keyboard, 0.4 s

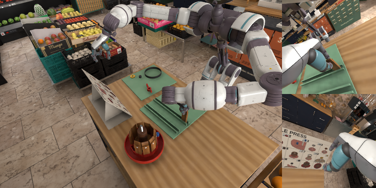R -333 604 1038, 0 100 0, -97 0 -24, 43, tips 21 14 154, 21 101 155, 8 54 93. L 192 826 700, 4 100 4, -72 6 -69, 0, tips 21 -44 153, 24 -73 155, 9 -54 90. Base. Camera 1806, -7 68 73, 99 10 0

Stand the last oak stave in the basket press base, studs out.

L> d1 r28 s1 q1 thumb 0 -2 -1 index 0 1 -1 middle 0 0 -5
